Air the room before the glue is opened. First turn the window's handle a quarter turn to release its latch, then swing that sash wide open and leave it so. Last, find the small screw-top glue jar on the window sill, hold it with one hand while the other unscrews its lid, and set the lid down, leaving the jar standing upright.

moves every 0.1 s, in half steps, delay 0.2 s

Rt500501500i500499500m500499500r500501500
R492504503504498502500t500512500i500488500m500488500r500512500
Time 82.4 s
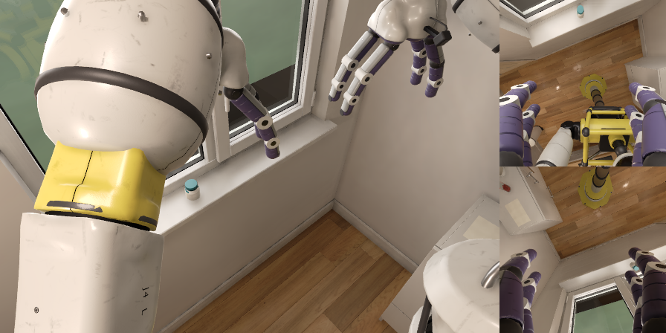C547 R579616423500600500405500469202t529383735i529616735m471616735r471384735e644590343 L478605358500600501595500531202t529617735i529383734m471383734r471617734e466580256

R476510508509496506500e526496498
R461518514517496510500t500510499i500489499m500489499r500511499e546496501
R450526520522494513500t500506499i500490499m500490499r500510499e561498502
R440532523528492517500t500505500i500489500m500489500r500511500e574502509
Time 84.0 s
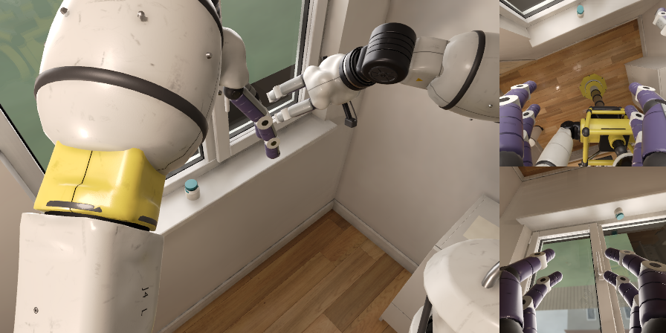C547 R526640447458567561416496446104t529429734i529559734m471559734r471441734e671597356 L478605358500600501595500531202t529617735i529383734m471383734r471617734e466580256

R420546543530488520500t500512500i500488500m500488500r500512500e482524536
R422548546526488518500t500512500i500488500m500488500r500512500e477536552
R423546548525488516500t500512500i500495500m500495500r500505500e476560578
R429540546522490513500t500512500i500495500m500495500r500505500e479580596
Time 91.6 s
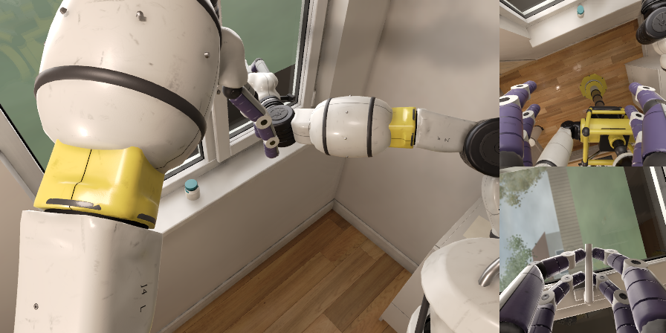C547 R490649500467507594491599489009t529496728i529531737m471514734r471495732e624618376 L477605359500600501595500531202t529617735i529383734m471383734r471617734e466580256

R504460499e501494494
R506482501509498498500e504500502
R507496500e505502506
R506506501e505504506 L503500498
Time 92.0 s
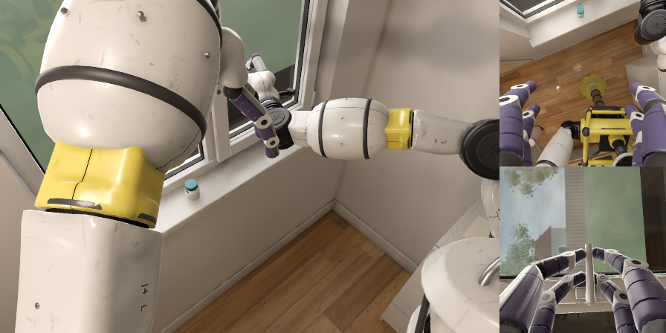C547 R489646500467502595500600498009t530496728i529531737m471515735r471496731e623618374 L477605359500600501595500531202t529617735i529383734m471383734r471617734e466580256

R503506500e505504506
Rt500513494i500455480m500465482e505502504
L500500500
hold
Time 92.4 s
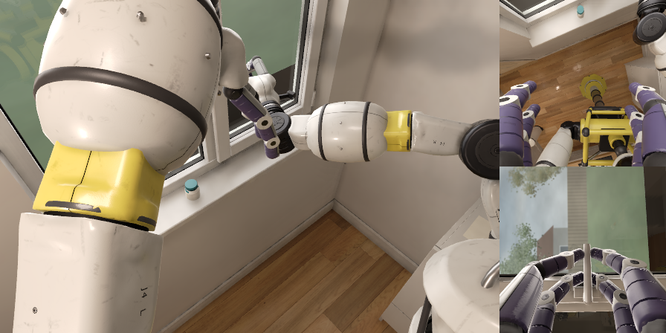C547 R490647499467500594499600500009t530492730i529527737m471513734r471495731e623618375 L478605358500600501595500531202t529617735i529383734m471383734r471617734e466580256

R506500501
R519500488499494498500
R535500474499488498500e562480503
R554500459500482500500e591472502
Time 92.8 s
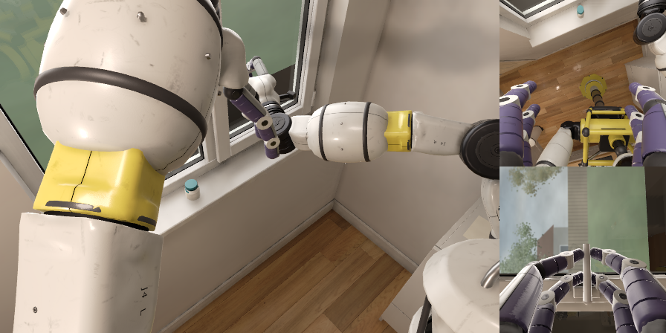C547 R490647499466500594500600500009t529492730i529527737m471513734r471495731e625618376 L478605358500600501595500531202t529617735i529383734m471383734r471617734e466580256

R568500451500478500500e616472501
R583500448499476498500e642480503
R594500445498474497500e661492504
R600500447499472498500e670506503
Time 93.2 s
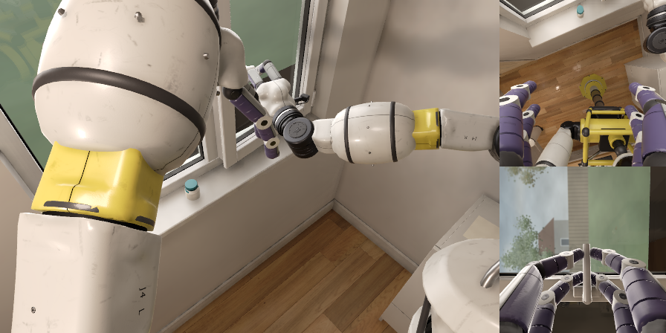C547 R501647490454499589499600501009t529492730i529526738m471513734r471495731e649613376 L478605358500600501595499531202t529617735i529383734m471383734r471617734e466580256

R598500454497472500500t500515493i500458481e664522502
R585502466497476500500e655550516
R572502476499480498500e642580533
R564502482499482498500e628594534
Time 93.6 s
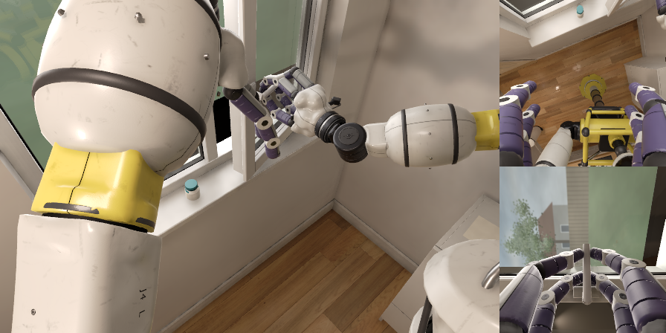C547 R520647478438499579499600500009t529492730i529527738m471513734r471495731e683617378 L478605358500600501595499531202t529617735i529383734m471383734r471617734e466580256

R568502484500480500500e624594522
R580502483500478500500e626590505
R591502482500476500500e630586487
R604502485500474500500e631584472
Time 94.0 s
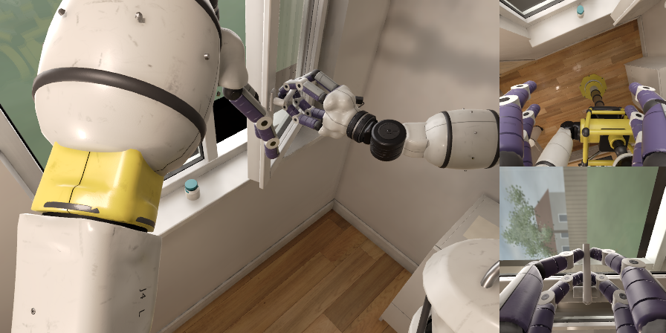C547 R533647472428500570500600500009t529491730i529526738m471513734r471495731e709635382 L478605358500600501595499531202t529617735i529383734m471383734r471617734e466580256

R610504487501472502500e627586462
R615504494500470500500e615574454
R613504500500472500500e594542442
R612502506500472500500e572504433
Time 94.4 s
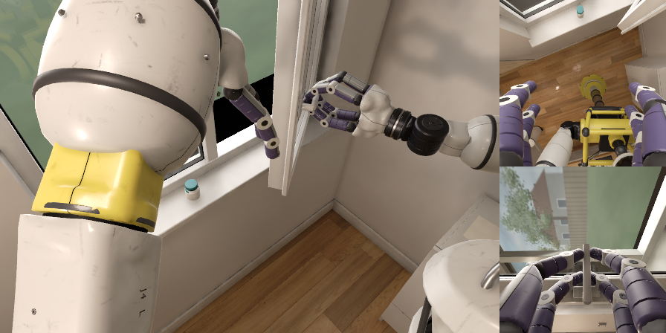C547 R553647467417500555500600500009t529491730i529526738m471513734r471495731e735651374 L478605358500600501595499531202t529617735i529383734m471383734r471617734e466580256

R614502512500472500500e554488435
R624502519500468497500i500456479e546486441
R638500524500470497500e536500458
R624500532500474497500e520510483
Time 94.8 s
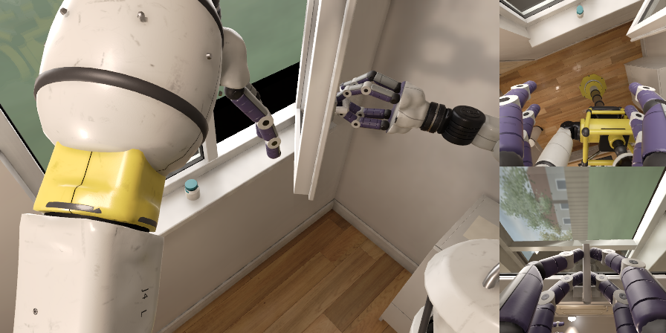C547 R574647466407499535499600500009t529490731i529526738m471514734r471495731e748653362 L477605358500600501595499531202t529617735i529383734m471383734r471617734e466580256

R613502538500474497500e506514501
R604502542500474497500e489508518
R599502546500474500500e475504534
R592502549500476500500e464502545
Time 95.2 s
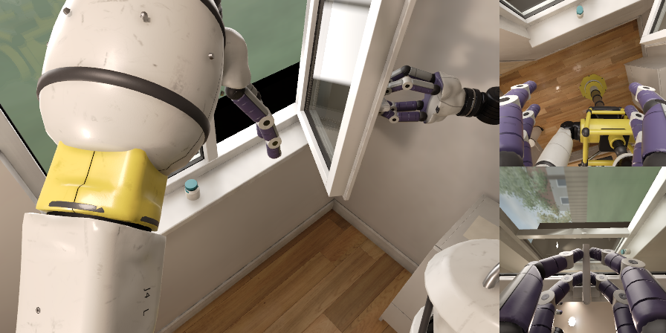C547 R602648470401500515500600500009t529490731i529525737m471513734r471495731e750656361 L478605358500600501595500531202t529617735i529383734m471383734r471617735e466580256

R584502549500478500500e454502552
R566502545500482500500e452502549
R548502537502486499500e453502548
R530502527502490499500e462504539
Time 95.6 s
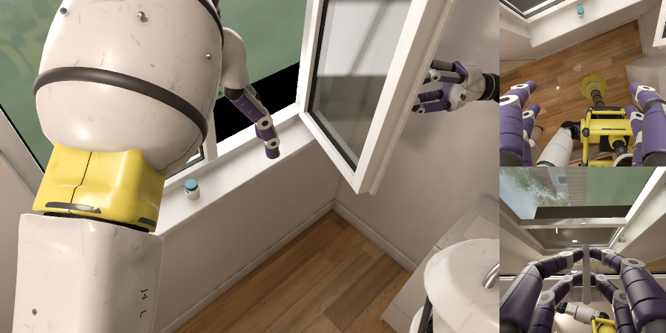C547 R623648479400500495500600500009t529490731i529525737m471513734r471495731e741656371 L478605358500600501595500531202t529617735i529383734m471383734r471617735e466580256

R517502520500492500500t500515493i500459480m500467483r500525486e470504527
R508514514t500507497i500479492m500484493r500512494e480502517
Rt500499500i500500501m500500501r500500501
R496512505500500500500t500499500i500503500m500502500r500498500
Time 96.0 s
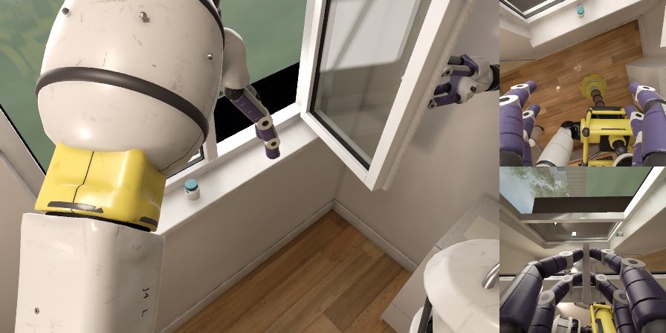C547 R629648482401500488500600500009t529490731i529525737m471513734r471494731e735657377 L478605358500600501595500531202t529617735i529383734m471383734r471617735e466580256

Rt500498499i500506500m500504500r500496500
Rt500489500i500510498m500513499r500484500
R496506501t500479501i500510498m500517499r500477502
Rt500478502i500506498m500515500r500480502
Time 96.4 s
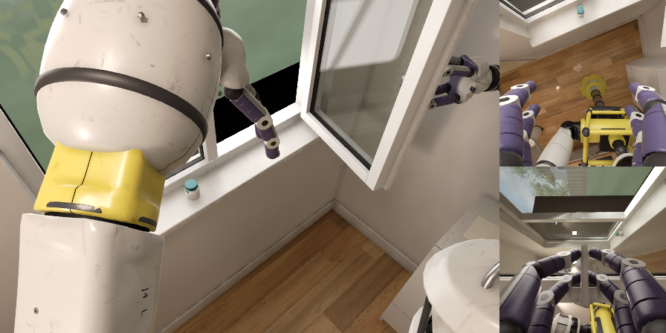C547 R629649483401500488500600501019t529483732i529528737m471517735r471491732e735657377 L478605358500600501595500531202t529617735i529383734m471383734r471617735e466580256

Rt500492502i500501499m500508500r500488502
Rr500495501
Rt500504501r500497501
hold
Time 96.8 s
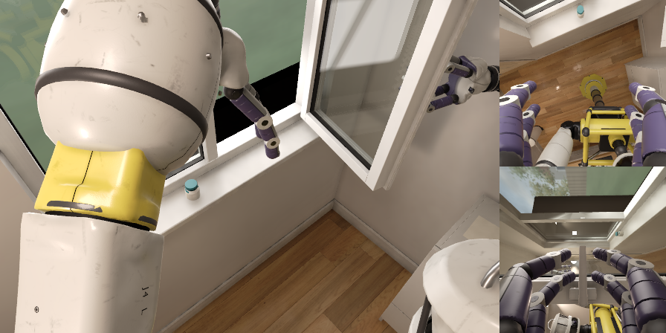C547 R629649483401500488500600500046t529464734i529535735m471533735r471468734e735657377 L478605358500600501595500531202t529617735i529383734m471383734r471617735e466580256

Rr500499500
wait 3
R500500500
hold
R500500503
hold
hold
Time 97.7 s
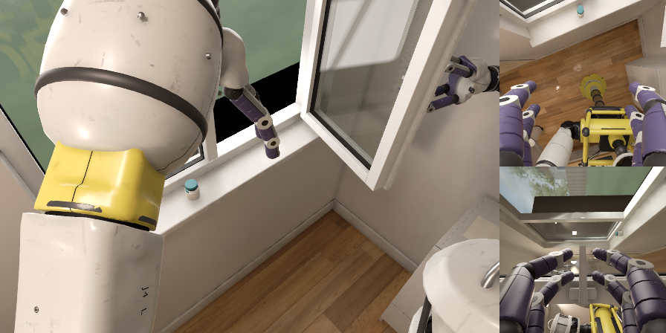C547 R629649483401500488500600500043t529466735i529535735m471534734r471467735e734657378 L478605358500600501595500531202t529617735i529383734m471383734r471617735e466580256

hold
Rt500499500m500501500r500499500 L500502500t500499500i500501500m500501500r500499500
R504500502496502505500t500487500i500512500m500513500r500487500 L497512510500502500500t500488500i500512500m500512500r500488500e482504506
R510502503494504512500t500482500i500517500m500518500r500482500 L493522518500504500500i500512500m500512500e464510515
R515508506490508517500 L489536528500506500500t500490500i500511500m500511500r500489500e446518525
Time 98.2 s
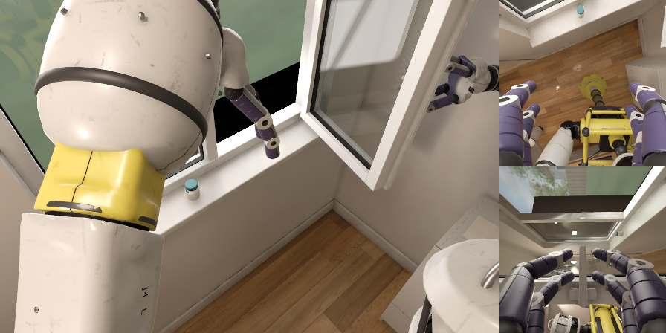C547 R629649483401500488500600500044t529465735i529535735m471534735r471466735e735658378 L478605359500600501595500531202t529616735i529384735m471384735r471616735e465580257

R522508506488510521500 L488544537500506500500t500494500i500511500m500511500r500489500e435524534
R531508494486512528500 L486550541499508498500t500495500i500511500m500511500r500489500e431530542
R539510478483512530500e577570452 L484552542499508498500t500494500i500511500m500511500r500489500e429534546
R547510452483508530500e586584438 L486550541500508497500t500493500i500511500m500511500r500489500e432538543
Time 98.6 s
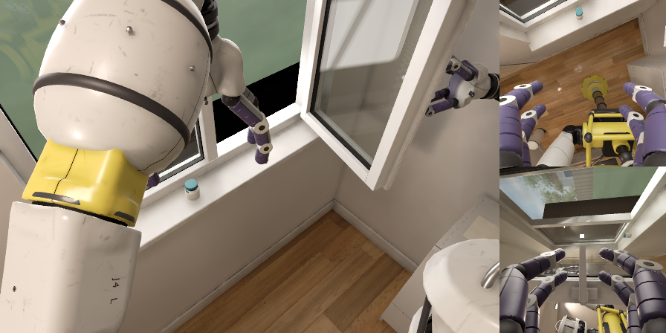C547 R632649484401486494486599493077t529448735i529551735m471551735r471449735e744665373 L475613365499600501596501527174t529601735i529402735m471402735r471598735e453585264

R553506428486504528500 L487548540502508499500t500492500i500511500m500511500r500489500e438538544
R556504411490502523500 L484552539502508499500t500492500i500511500m500511500r500489500e444540545
R554504405492500519500e575580414 L484552542502508499500t500492500i500511500m500511500r500489500
R550508403498496517500e561578422 L484556545499510498500t500491500i500511500m500511500r500489500
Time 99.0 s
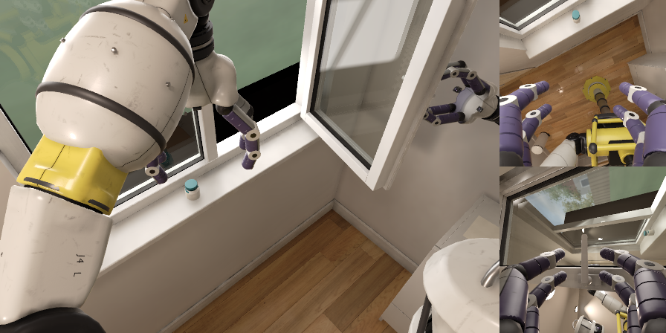C547 R642650474406466502466592483078t529448735i529551735m471552735r471448735e761681358 L472624374499600500598501521151t529592735i529415735m471415735r471585735e440593273

R544510405508492517500 L487554542500510500500t500491500i500512500m500512500r500488500
R520512403517492520500 L484554545502508499500t500491500i500512500m500512500r500488500
R488516401524494519500 L482554543502508499500t500490500i500512500m500512500r500488500
R458518407530498517500 L482554543503508500500t500490500i500512500m500512500r500488500
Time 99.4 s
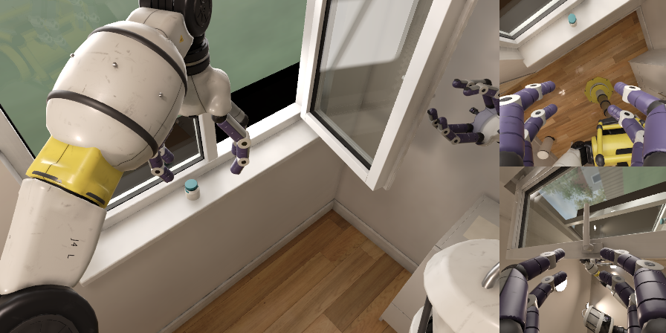C547 R652651453411454501454587484078t529448735i529551735m471552735r471448735e772696342 L469636383500600500599500514125t529581735i529430735m471430735r471571735e435598280

R439520416531502514500 L484554542501508502500t500490500i500512500m500512500r500488500
R425520426527506510500 L484552542501508502500t500489500i500512500m500512500r500488500e491516522
R414520432526510505500 L485554544503508500500t500489500i500512500m500512500r500488500e492516523
R407522440525514504500 L484554542503508500500t500488500i500512500m500512500r500488500e490520523
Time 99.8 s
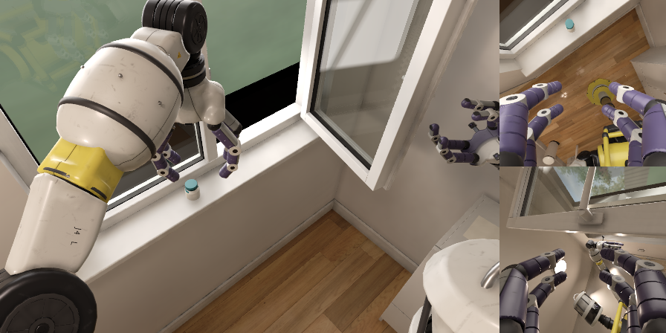C547 R642654434417444493444583502078t529448735i529552735m471552735r471448735e774700340 L466648392500600500600500508098t529568735i529444735m471444735r471556735e433603287

R404524449524514502500 L484556542503508500500t500488500i500506500m500505500r500495500e489522526
R401524454524516499500 L484556545503508500500t500488500i500506500m500506500r500494500e490522527
R400526460523516498500 L484554545503508500500t500487500i500504500m500504500r500496500e490522527
R399526466522516496500 L484552542503508500500t500498499i500505499m500505499r500495499e490522527
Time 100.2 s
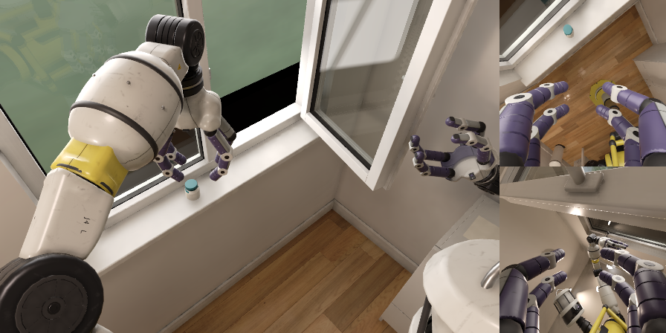C547 R623659422419442492442578524078t529448735i529552735m471552735r471448735e772698344 L462659402500600500600500501070t529552735i529456735m471456735r471544735e431608294

R398530471521518494500 L484554542503508500500t500492497i500515496m500515496r500485496e490524527
R398530477521520492500 L484554542503508500500t500497499i500503499m500503499r500497499e492524526
R396534481521520492500e462472553 L485556544503506500500t500488498i500511497m500511497r500489497
R396536485521518492500e456474561 L484554545503506500500t500499501i500492502m500493502r500507502e494528529
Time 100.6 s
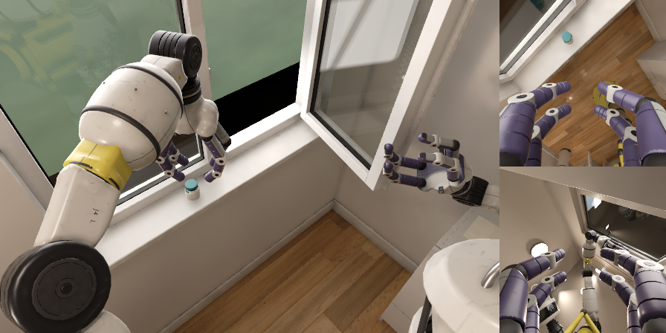C547 R601664415417444494448573545078t529448735i529552735m471552735r471448735e765693355 L459671411500600499600500495049t529542733i529467733m471467733r471533733e430614301

R397536490520520490500e453482560 L482556543503508500500i500493502e493526530
R397538492520520490500e450486563 L482554543503508500500t500504502e493524528
R396542495520520487500e444490562 L483556540503508500500e497528530
R400544503520520487500e441494562 L482554543503506500500
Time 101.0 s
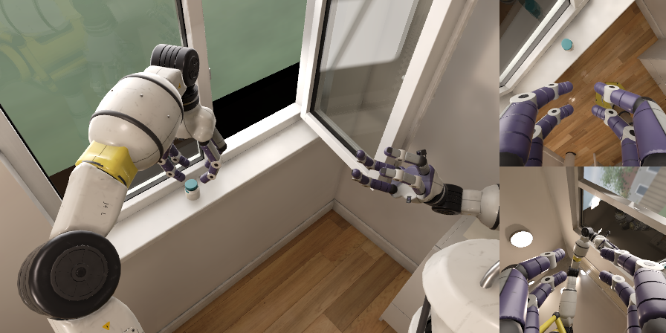C547 R576673413414449498460565565078t529448735i529552735m471552735r471448735e754689369 L455684421500600499599500489052t529539734i529461734m471462734r471539734e430620309

R402546506518520487500e442498559 L482556543503506500500
R406548508518522487500e438500557 L483554540503506500500
R406550511519522486500e436502555 L483556540503506500500
R405552514518522484500e432504553 L481556542503506500500
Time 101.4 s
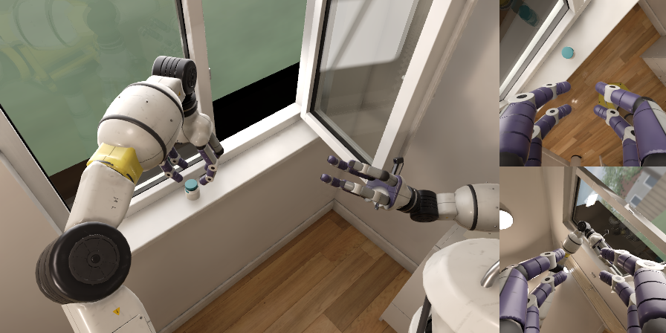C547 R558681414411455503473557577078t529448735i529552735m471552735r471448735e741688383 L451695429500600499599499484054t529540735i529461734m471461734r471539734e430627316

R408554517517522482500e430502550 L481554542503506500500
R409556518517522482500e427500550 L481556542504506502500
R410558520516522481500e425494546 L481556542504506502500
R411560522516522478500e420486543 L480556540503506500500
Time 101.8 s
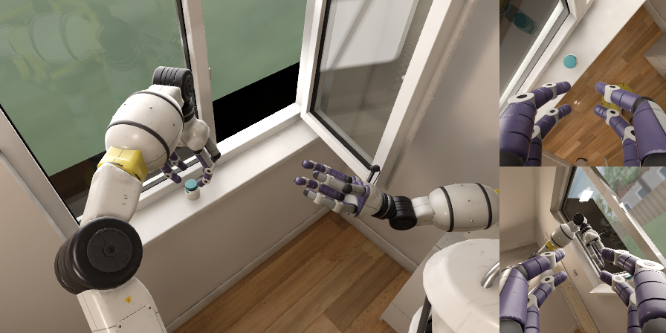C547 R537692417408463511491546588078t529448735i529552735m471552735r471448735e725690394 L447706438501600499598499479054t529540735i529461734m471461734r471539734e432636324

R415562524516524478500e413478540 L479556538501504502500
R416562525515524476500e403466538 L481548534502502503500
R415564524514526475500e396454535 L484542529504502502500
R417564522512526473500e387444530 L487530520
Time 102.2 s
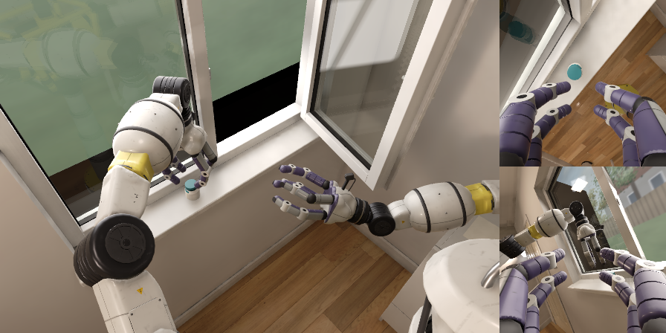C547 R519705422406473521511534593078t529448735i529552735m471552735r471448735e706687404 L443718446501600498597499476054t529540735i529461734m471461734r471539734e435645331

R418566521511526472500e372436523 L490522513
R421566522510528473500e363432518 L496510508
R420568517508530471500
R424564512506530468500
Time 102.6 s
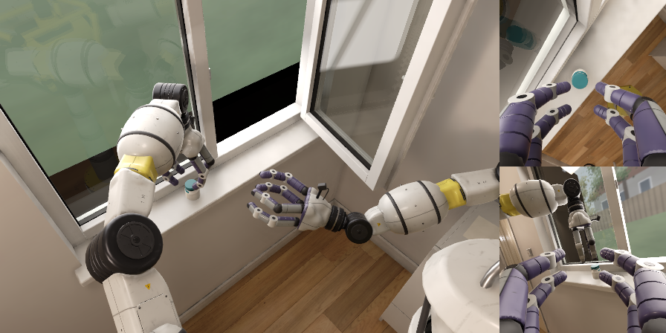C547 R501720428407486535532521593078t529448735i529552735m471552735r471448735e680677409 L441725450501600499597499475054t529540735i529461734m471461734r471539734e435649334

R430560510504528469500
R438552507501526472500
R451544504499522476500
R463530500500518480500
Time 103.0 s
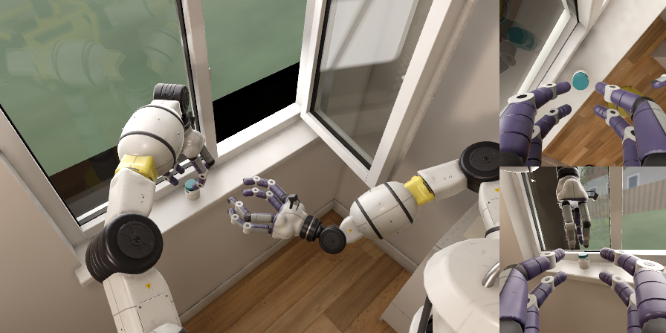C547 R486734432414501551551507586078t529448735i529552735m471552735r471448735e651667409 L441725450500600500597500475054t529540735i529461734m471461734r471539734e435648333

R472522499499514486500
R484512499498508491500
R493504500
hold
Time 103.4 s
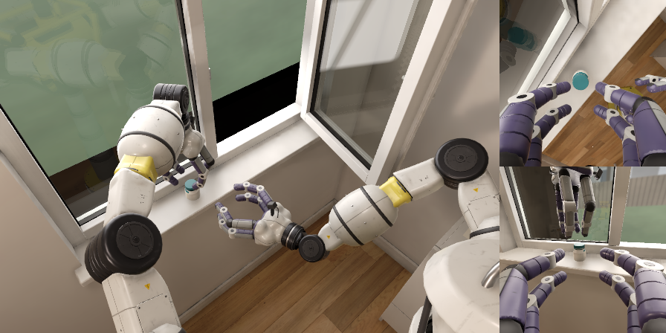C547 R479741432421510560560500580078t529448735i529552735m471552735r471448735e637663406 L441725450500600500597500475054t529540735i529461734m471461734r471539734e435648333

hold
L496514498t500499500
L492530496i500501500m500501500r500499500
L491544494e475520496
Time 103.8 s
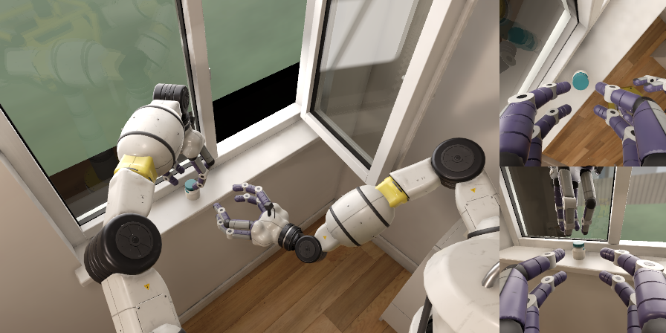C547 R478741432421511561561500579078t529448735i529552735m471552735r471448735e637662405 L441725450500600500597500475054t529540735i529461734m471461734r471539734e434648333

L491550494e468530497
L495548496e472528499
L499540498500502500500
L500526500
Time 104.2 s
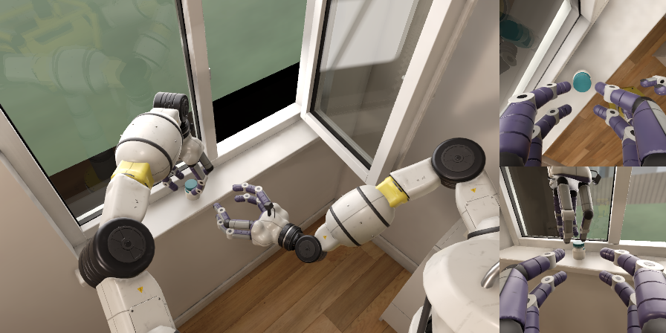C547 R478741432421511561561500579078t529448735i529552735m471552735r471448735e637662405 L439734449500600500597500475052t529539735i529461734m471462734r471538734e428653332

L500520497
L499512498
hold
hold
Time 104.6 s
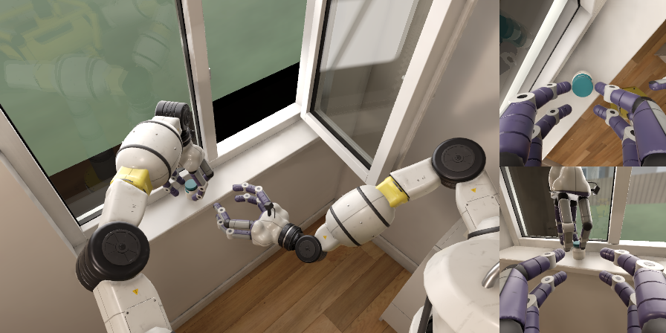C547 R478741432421511561561500579078t529448735i529552735m471552735r471448735e637662405 L439740449500600500597500474052t529539735i529461734m471462734r471538734e427655332

Lt500494500i500506500m500505500r500495500
Lt500488500i500512500m500511500r500489500
Lt500488500i500512500m500511500r500489500
Lt500501499i500499499m500511500r500489500
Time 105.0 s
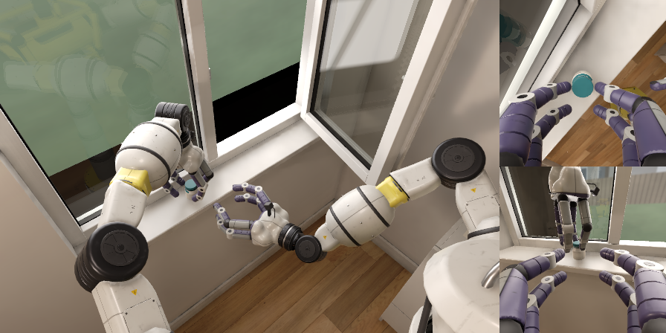C547 R478741432421511561561500579078t529448735i529552735m471552735r471448735e637662405 L439740449500600500597500474043t529534735i529465735m471466734r471534734e427655332

Lt500491496i500514495m500508497r500492497
Lt500481493i500528490m500518492r500482492
Lt500473490i500537486m500526487r500474487
Lm500520490r500480490
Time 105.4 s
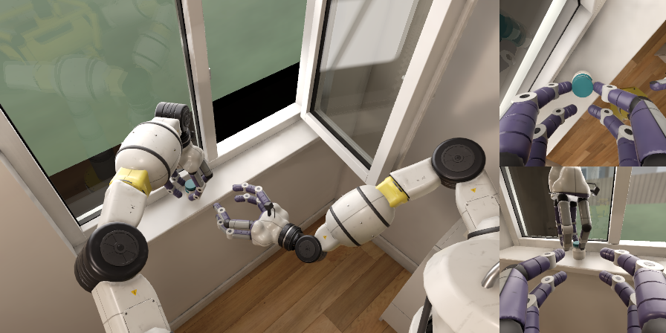C547 R478741432421511561561500579078t529448735i529552735m471552735r471448735e637662405 L439740449500600500597500474042t529533735i529466734m471478733r471522733e427655332

Lt500473490i500538485m500513494r500487494
Lm500512495r500488495
hold
hold
hold
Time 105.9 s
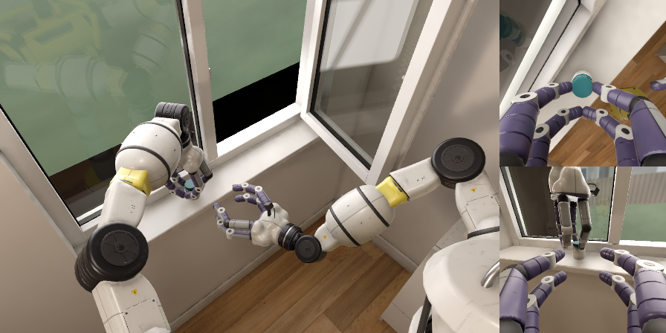C547 R478741432421511561561500579078t529448735i529552735m471552735r471448735e637662405 L439740449500600500597500474040t530532734i529466734m471490727r471510727e427655332

L500486500500502500500
L502472499500506500500
L504462499500514500500
L506462498500522500500
L509466498500530500500
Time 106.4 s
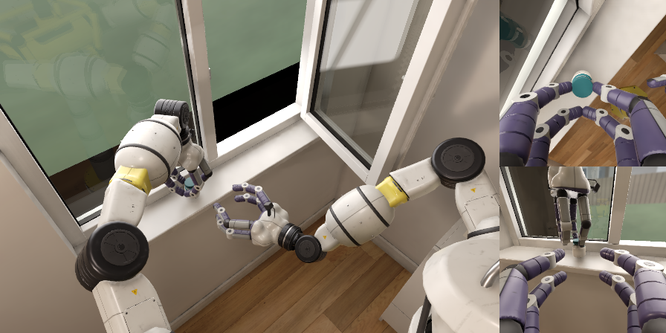C547 R478741432421511561561500579078t529448735i529552735m471552735r471448735e637662405 L439735449500600500595500469040t530532734i529466734m471490727r471510727e428653332

L509470498500536500500
L510476497500536500500
L512480499500536500500
L513486500500536500500
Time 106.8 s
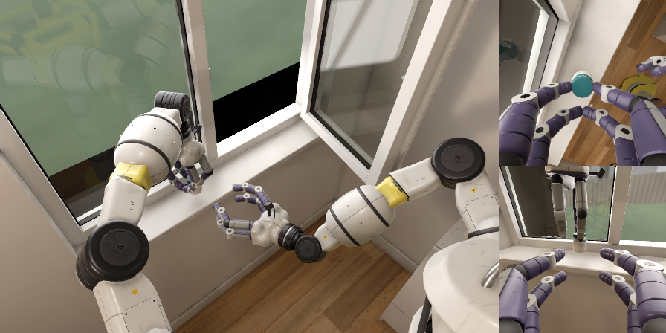C547 R478741432421511561561500579078t529448735i529552735m471552735r471448735e637662405 L441729449500600500584500446040t530532734i529466734m471490727r471510727e428652331

L511488502500536500500e509496506
L511488502500538500500e509496506
L513488500500536500500e508496504
L513490500500532500500
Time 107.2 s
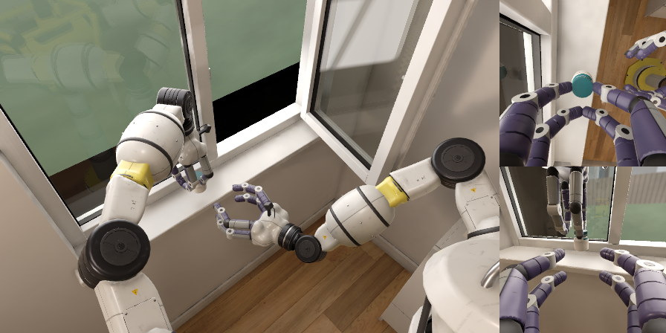C547 R478741432421511561561500579078t529448735i529552735m471552735r471448735e637662405 L443726449500600500566500425040t530532734i529466734m471490727r471510727e430651332

L511494502500526500500
L508496501500518500500
L506498501500514500500
hold
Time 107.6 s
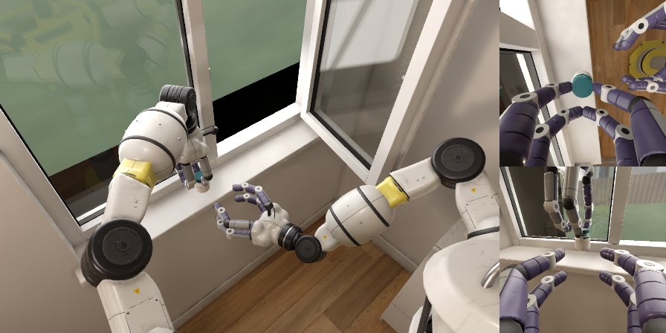C547 R478741432421511561561500579078t529448735i529552735m471552735r471448735e637662405 L446725449500600500549500413040t530532734i529466734m471490727r471510727e430651332

hold
hold
R484502512t500503500i500495499m500496500r500504500
R465506526t500509498i500486497m500487498r500513498
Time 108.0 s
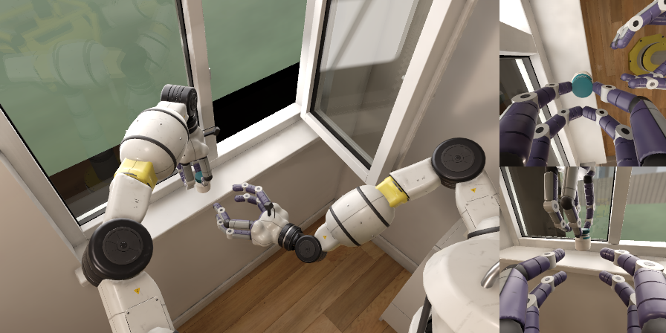C547 R478741432421511561561500579078t529448735i529552735m471552735r471448735e637662405 L446725449500600500546500411040t530532734i529466734m471490727r471510727e431651332

R449510538t500504499i500494499m500495499r500506499
R442510546t500510498i500487497m500487497r500513497
R440508547t500500501i500504501m500503501r500497501 L500498500500502500500
R442508549499502498500
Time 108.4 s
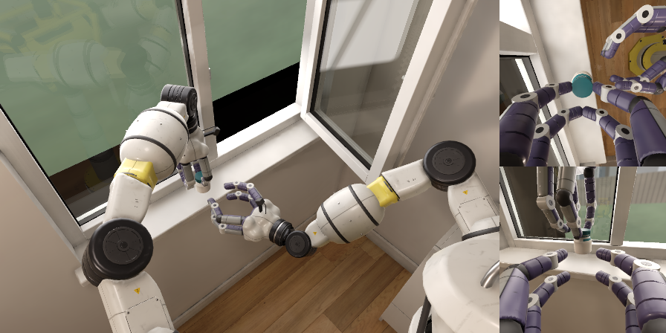C547 R468742440421511561561500579060t529456733i529541733m471542733r471458733e630665405 L446725449500600500547500411040t530532734i529466734m471490727r471510727e431651332

R448508541i500507502m500506502
R460506530
R473504520 L502498499
R485502514
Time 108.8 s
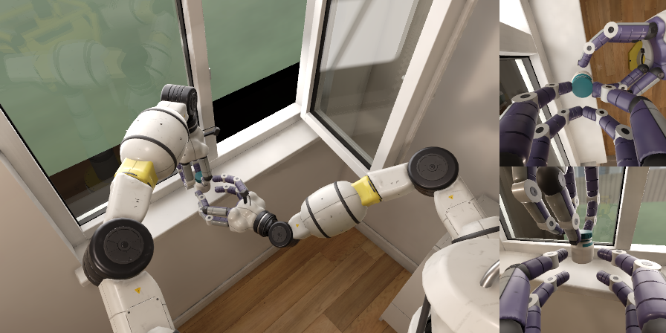C547 R457744449422511561562500579065t529455734i529545734m471546734r471455734e621670404 L446725449500600500546500411040t530532734i529466734m471490727r471510727e431652333

R492500506
hold
R500500500
Rt500505500i500495500m500495500r500505500
